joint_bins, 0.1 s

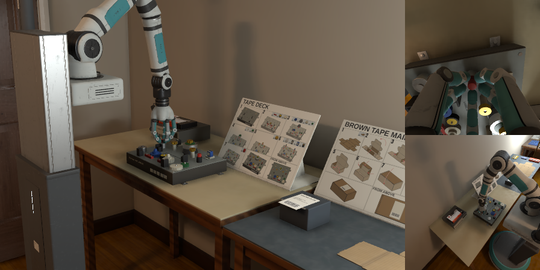R joints -11 46 123 0 11 76, 454 79 888, 0 0 -100, 43 -90 0, 23, tips 0 -20 146, 18 -6 146, 11 15 146, -12 16 146, -18 -7 146. Torso joints 843. Base. Camera -733 -1685 1484, 60 75 -26, 78 -62 0

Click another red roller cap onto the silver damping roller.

128 128 128 128 128 128 40 128 128 128 128 128 128 128 128 128 128 128 128 128 128 128 128 128 128 128
